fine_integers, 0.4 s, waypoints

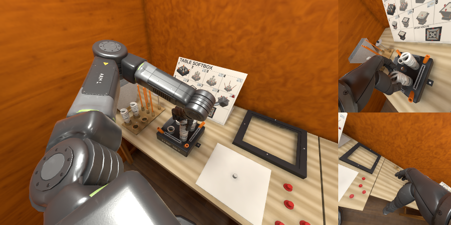R 392 -257 1212, 0 0 -100, 100 0 0, 96, tips 15 -12 123, 21 106 124, 4 106 125, -13 107 122, -28 104 102. L 373 300 955, -3 1 -100, -43 -90 0, 34, tips 16 -20 124, 24 -69 125, 6 -70 125, -10 -43 56, -22 -42 51. Base. Head 46 42. Camera 66 60 1397, 49 53 -69, 72 -69 -3
39212,-25701,121202,-22190,-22172,11,9600,1494,-1202,12307,2112,10564,12424,394,10632,12533,-1255,10667,12163,-2815,10435,10223,37306,29960,95471,-30607,6963,443,3450,1595,-2026,12426,2406,-6934,12539,640,-7018,12516,-1001,-4306,5553,-2187,-4217,5099,0,0,0,8101,7402

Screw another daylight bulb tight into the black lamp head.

39246,-25756,121178,-22198,-22199,14,9600,1492,-1200,12307,2112,10562,12425,393,10631,12533,-1256,10666,12164,-2815,10434,10224,37278,29944,95145,-30603,6965,429,2008,1632,-3838,12025,2319,-5953,12345,615,-6264,12303,-1015,-4337,5536,-2147,-4215,5096,0,-23,-2,8096,7402
